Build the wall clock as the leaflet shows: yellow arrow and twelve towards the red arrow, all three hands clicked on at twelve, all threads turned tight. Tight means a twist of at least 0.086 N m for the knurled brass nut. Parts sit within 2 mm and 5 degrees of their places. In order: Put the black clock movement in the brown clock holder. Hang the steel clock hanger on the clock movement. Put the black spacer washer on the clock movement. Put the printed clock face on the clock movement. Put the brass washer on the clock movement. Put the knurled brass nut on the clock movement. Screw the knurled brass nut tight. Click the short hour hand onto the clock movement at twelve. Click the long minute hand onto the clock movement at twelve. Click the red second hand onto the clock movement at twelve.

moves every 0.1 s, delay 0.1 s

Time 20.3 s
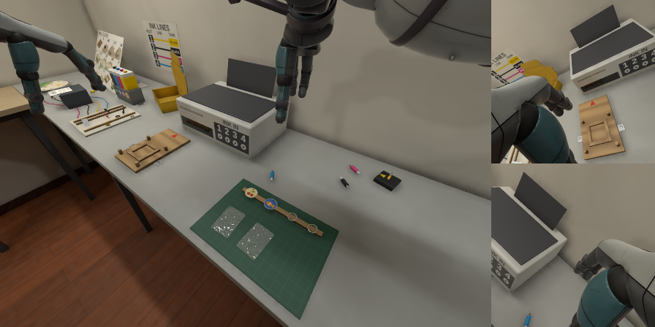C541 R522547353500600500539500592119t521486652i530630654m506630655e614511277 L394546361500600501461501408119t521513652i530370654m506370654e336573275

hold
R500498500 L500499500
R500494500e499507503 L500495500e501496501
R500489499e498510505 L500489500e501491501
R500485500e497507505 L500484500e501486500
R500481500e496501504 L500480499e500482500
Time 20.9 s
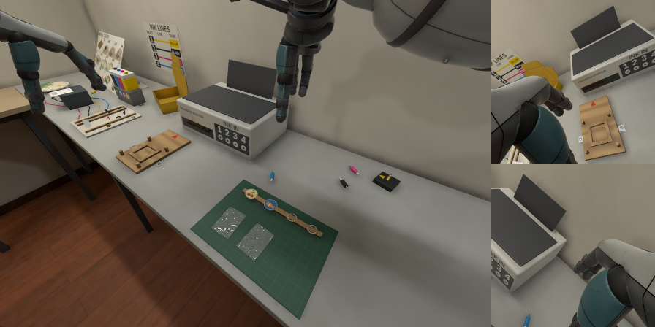C541 R522546353500600501539499592119t521486652i530630654m506630655e614515279 L395546362500600501461501408119t521513652i530370654m506370654e337574276

R500475500e495496503 L500475499e499478500
R500472499e494493503 L500472499e499474501
R500469500501500499500e494490503 L500469500501500500500e499472501
R500473500e495488501 L500473500e499474500
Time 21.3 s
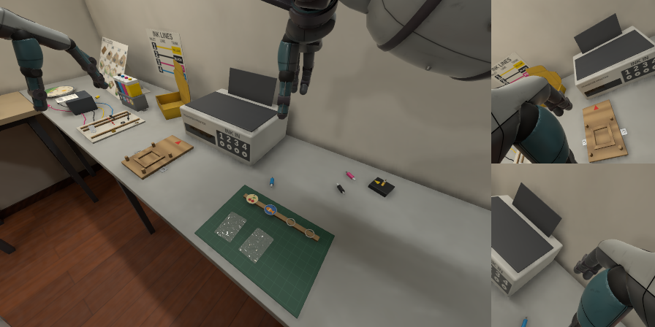C541 R523545355500600501539499592119t521486652i530630654m506630655e613523282 L395545364500600501461501408119t521513652i530370654m506370654e337572279

R500477500e496487500 L500476500e499477500
R500480500e497488500 L500480500e500480500
R499479500e496487500 L500478500e500479500
R500477500e496485500 L500477501e500477500
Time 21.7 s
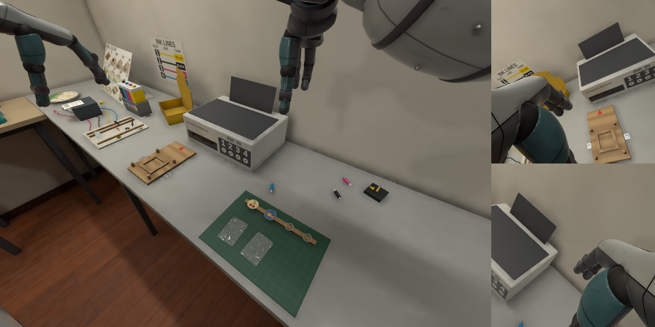C541 R524544357501600501539499592119t521486652i530630654m506630655e612527284 L396544365500600502461501408119t521513652i530370654m506370654e338572280

R500475500e496484499 L500476500e500476500
R500475500e496484499 L500476500e500476499
R499475500e496483499 L500475499e500476499
R500476500e496482498 L500475500e500476499
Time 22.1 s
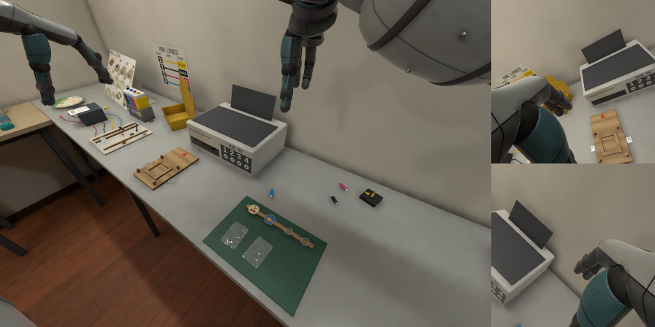C541 R525544359501600501539499592119t521486652i530630654m506630655e611531286 L397544368500600502461501408119t521513652i530370654m506370654e339573283

R500476500e497482497 L500475500e500476498
R500474499e496481497 L500475500e499475498
R500475499e496482497 L500475499e499476498
R500477499e496483496 L500477499501500499500e499478497
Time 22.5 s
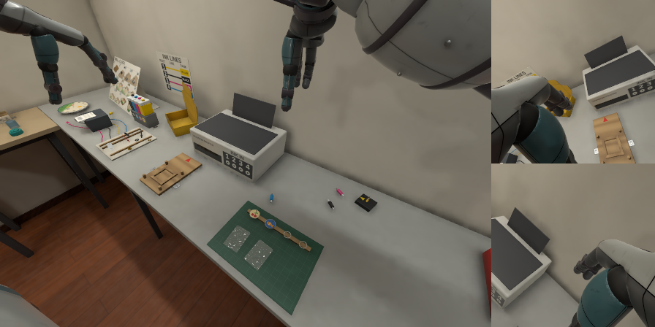C541 R526545362501600501539499592119t521486652i530630654m506630655e611534289 L398545371500600502461501408119t521513652i530370654m506370654e340573285

R500479500501500500500e496484496 L500479500e500479497
R500480500e496484495 L499480500e500479497
R500480500e495485495 L499480500e500478497
R500480500e494485494 L500480500e500477497
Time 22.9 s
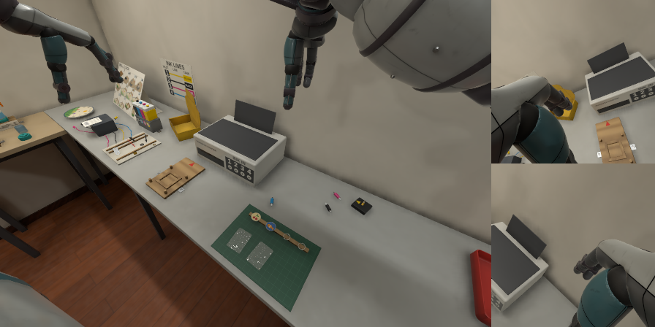C541 R527546366501600502539498592119t521486652i530630654m506630655e611538291 L400546375501600502461502408119t521513652i530370654m506370654e341574288

R500480500e492486493 L500479500e499476496
R500483500e492487492 L501482500500500501500e499476495
R500489500499500500500e492490490 L501488500e500480494
R501496502e492499494 L501494501499500500500e500487495
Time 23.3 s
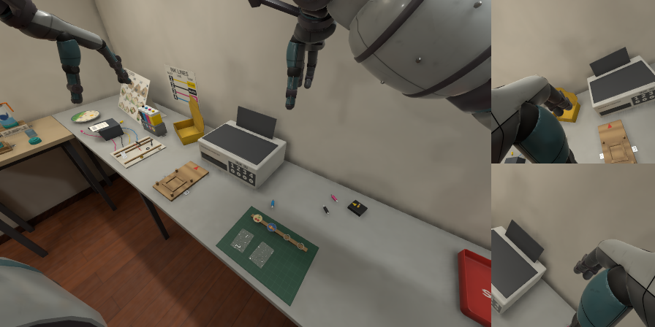C541 R530549372501600502539498592119t521486652i530630654m506630655e611543294 L402549381500600502461502408119t521513652i530370654m506370654e343576293

R501502502499500500500e494508498 L500499502499500500500
R501506502e496512502 L500504502
hold
hold
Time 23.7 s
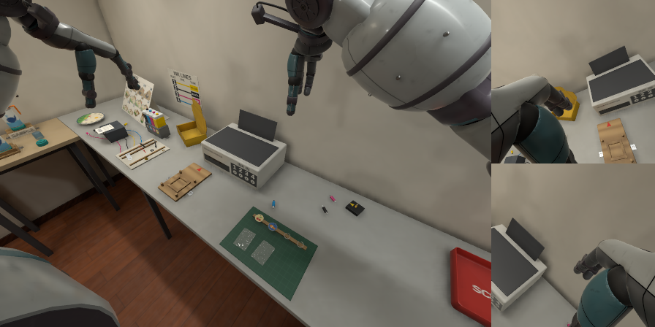C541 R532555376500600500539500592119t521486652i530630654m506630655e610551296 L404554385499600500461500408119t521513652i530370654m506370654e345577295

hold
R499498498
Ri499500500m500497500
Ri497500500m500476497
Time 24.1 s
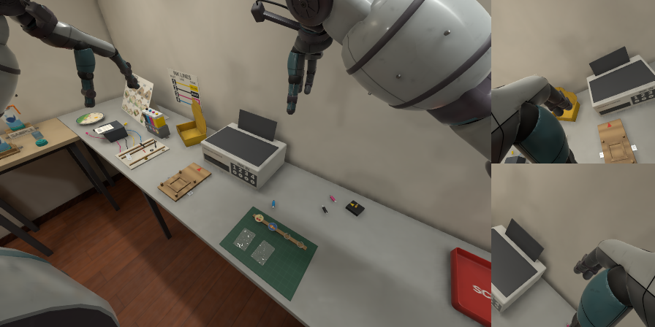C541 R532554376501600500539499592119t521486652i530630654m506630655e610550297 L404553385500600501461501408119t521513652i530370654m506370654e345577295

Ri494500500m501442479
Ri493500499m502434450
Rm502456446
Rm502484464
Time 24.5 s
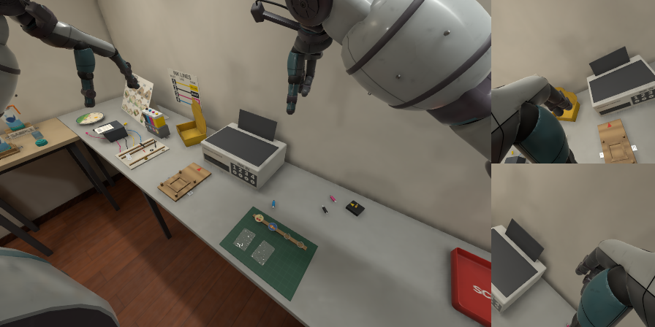C541 R532554376501600500539499592088t521486652i523627654m507562617e610550296 L404554385500600501461501408119t521513652i530370654m506370654e345577295

R500499500
Rm500499496
Ri499499500
R509500500500498501500t500504501i500495500m500500499e512492492
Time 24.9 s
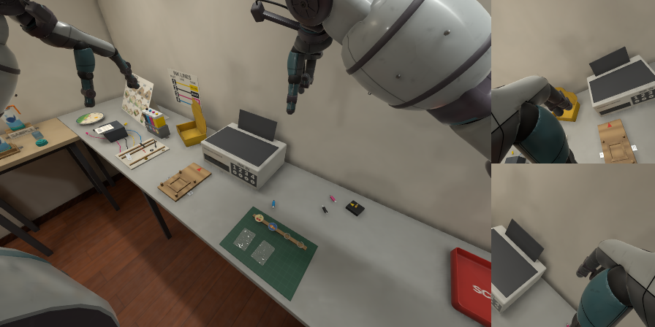C541 R532554376501600501539499592083t521486652i522626654m509554594e610550296 L404553385500600501461501408119t521513652i530370654m506370654e345577295

R521500500500494501500t500507501i500493500e528482480
R536505499501491502500t500510501i500494499e542481468
R546513498501489503500t500510500i500494498e545498462
R553523498500488503500t500510500i500493499e543518460
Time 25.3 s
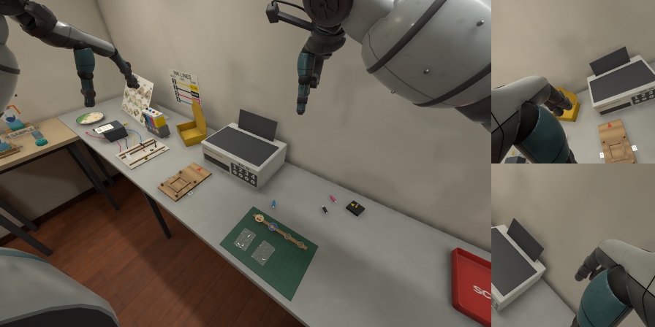C541 R539554377500600501532499595071t522494653i522616655m508554593e619545290 L404553385500600501461501408119t521513652i530370654m506370654e345577295

R555528499500487503500t500510500i500491500e538531459
R555534500501487503500t500510500i500490496e534538459
R554538500501487503500t500509498i501490490
R553541499500488502500t501510492i502491485
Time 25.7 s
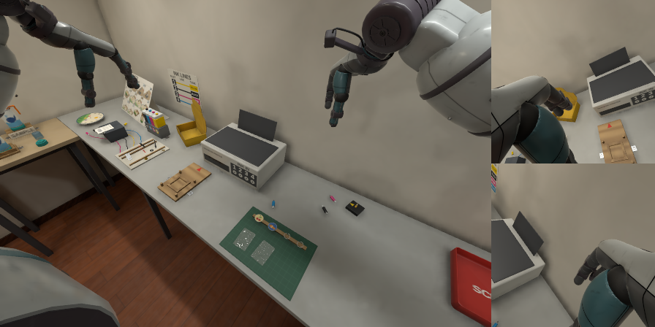C541 R563567376496600501512500599049t522508653i522602652m508554593e637559269 L404553385500600501461501408119t521514652i530370654m506370654e345578295

R552541499500489502500t502511484i503492485
R550544499500489502500t502510483i502491491
R548547500500489502500t501508489i501491497
R546548501501490502500t500508495i501490500e512520468
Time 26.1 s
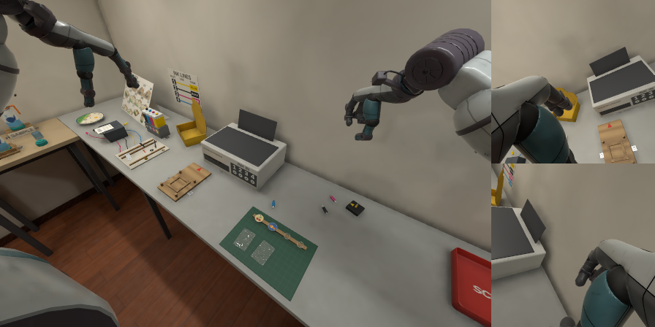C541 R581583376494600500498500600031t524521638i525591636m508554593e644567258 L404553385500600501461501408119t521513652i530370654m506370654e345577295

R544550500500490502500t500509498i501495500e510519472
R542552499500491502500t500508499i501495500e506519476
R539555500500491502500e503521481
R537554501501492502500t500501500
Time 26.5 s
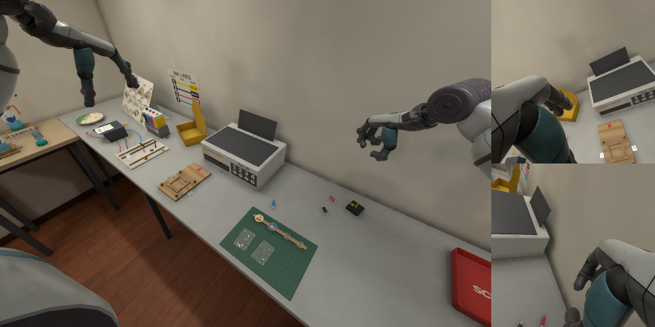C541 R599603376491600498483500599016t524532633i526582635m508554593e648575247 L404554385500600501461501408119t521513652i530370654m506370654e345577295

R534557500500492501500t500501500
R531559500500492501500t500501500
R528558500500493501500t500499500i500499500
R525561500500494501500t500501499i500497499m500500499e493520499
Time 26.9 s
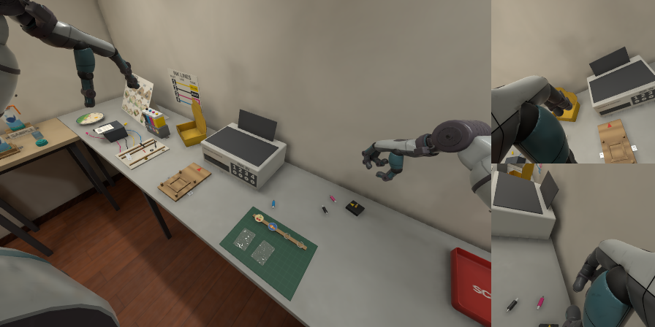C541 R615629377489599497470500595012t524534633i526580635m508554593e646586242 L404553385500600501461501408119t521514652i530370654m506370654e345577295

R521561500500495500500t500502500i499500500m500500499
R516555500500496500500t500501500i500499500
R511546500500497500500t500502500i500501500m500500501
R507529500i500501500
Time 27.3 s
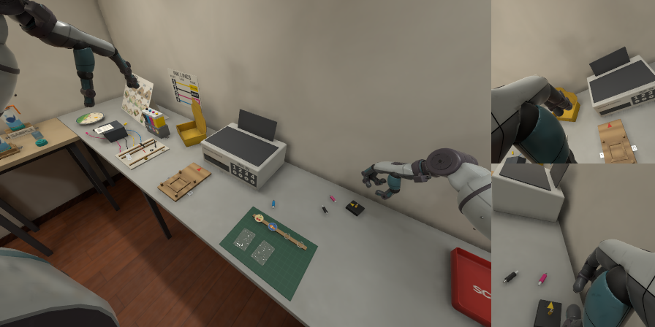C541 R622650376488599496464500593011t524535633i526579635m509554592e643593243 L404553385500600501461501408119t521513652i530370654m506370654e345577295

R502513500t500501500 L500500500
hold
hold
R499501500
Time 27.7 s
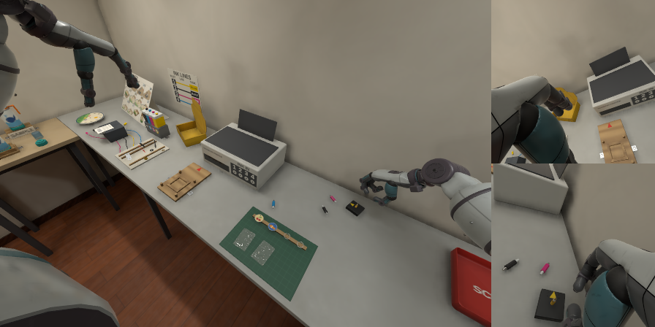C541 R624658376488599496463500593010t524536633i526580635m509554593e641596243 L404553385500600501461501408119t521513652i530370654m506370654e345577295

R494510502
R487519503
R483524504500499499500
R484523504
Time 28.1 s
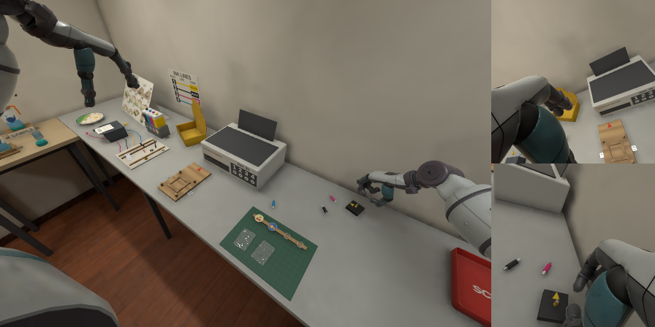C541 R621662377488599496463500593010t524536633i526580635m509554593e640598244 L404553385500600501461501408119t521513652i530370654m506370654e345577295

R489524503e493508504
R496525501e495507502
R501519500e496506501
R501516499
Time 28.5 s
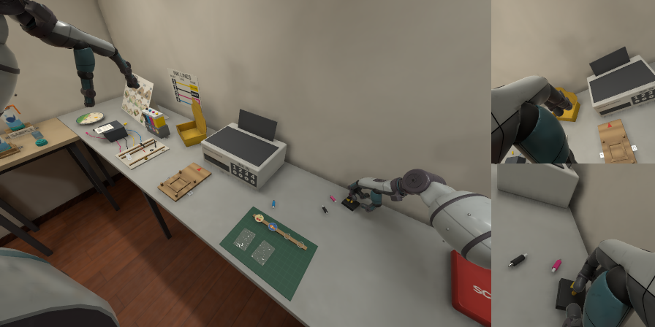C541 R617673378489599496462500592010t524536633i526580635m509554593e637602246 L404553385500600501461501408119t521514652i530370654m506370654e345577295

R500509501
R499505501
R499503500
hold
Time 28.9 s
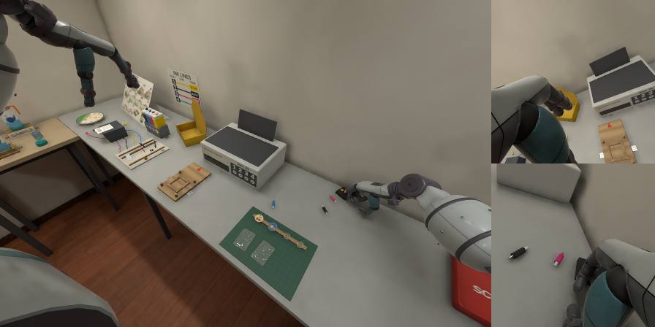C541 R617676378489599496462500592010t524536633i526580635m509554593e635603246 L404553385500600501461501408119t521513652i530370654m506370654e345577295

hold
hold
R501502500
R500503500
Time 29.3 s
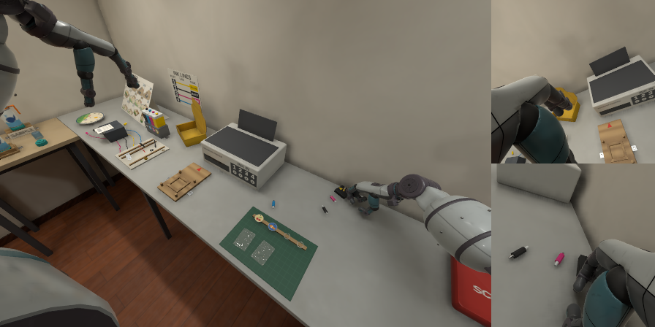C541 R617677378489599496462500592010t524536633i526580635m509554593e635603246 L404553385500600501461501408119t521513652i530370654m506370654e345577295

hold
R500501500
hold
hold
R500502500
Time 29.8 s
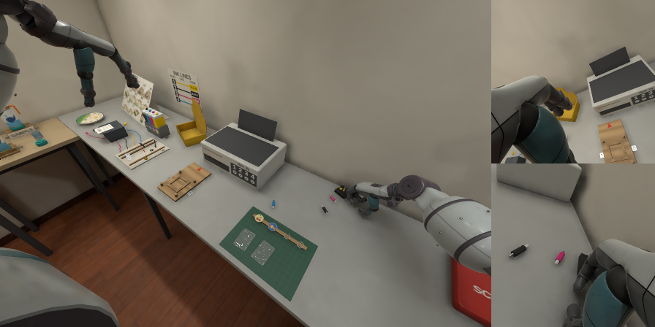C541 R617678378489599496462500592010t524536633i526580635m509554593e635604246 L404553385500600501461501408119t521513652i530370654m506370654e345577295

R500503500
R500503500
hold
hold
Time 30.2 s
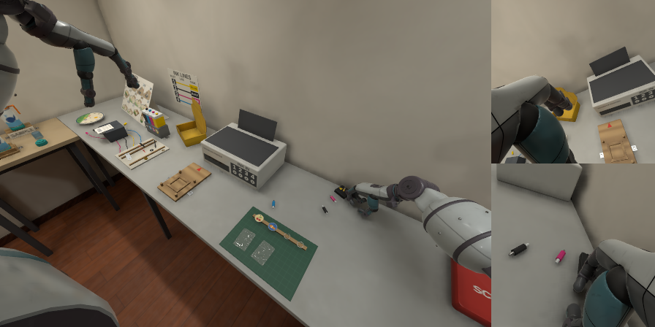C541 R617678378489599496462500592010t524536633i526580635m509554593e635604247 L404553385500600501461501408119t521513652i530370654m506370654e345577295

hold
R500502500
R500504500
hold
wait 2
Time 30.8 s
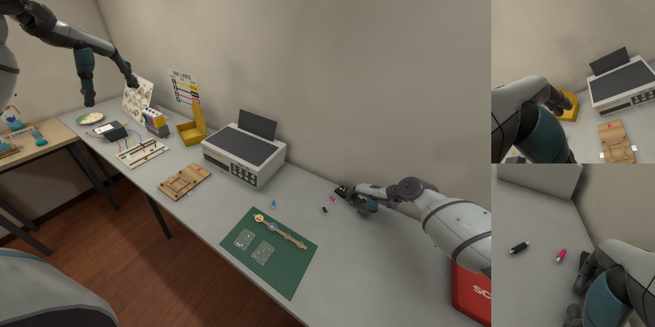C541 R617680378489599496462500592010t524536633i526580635m509554593e634605247 L404553385500600501461501408119t521513652i530370654m506370654e345577295

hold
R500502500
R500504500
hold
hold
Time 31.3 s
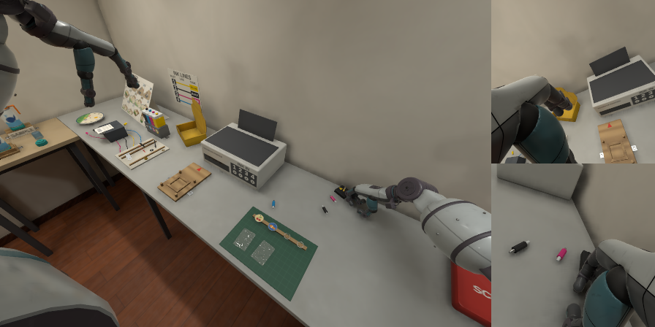C541 R617680378489599496462500592010t524536633i526580635m509554593e634605247 L404553385500600501461501408119t521513652i530370654m506370654e345577295

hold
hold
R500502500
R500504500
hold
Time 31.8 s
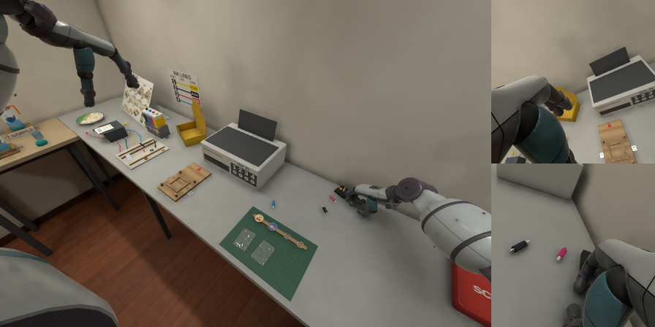C541 R617681378489599496462500592010t524537633i526579635m509554593e634605247 L404553385500600501461501408119t521513652i530370654m506370654e345577295

hold
R500500500t500499500i499502500
R500498500t500498500
R500496500t500498501i499502501
R500494500i500501500
R500491500
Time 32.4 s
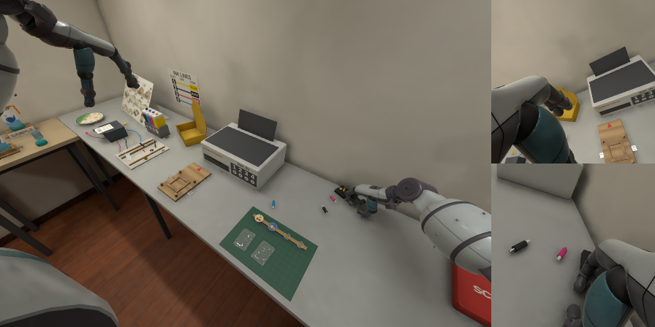C541 R617680378489599496462500592012t524535633i526581635m509554593e634605247 L404553385500600501461501408119t521513652i530370654m506370654e345577295

R500488500
R500484500
R501483500
R507482498
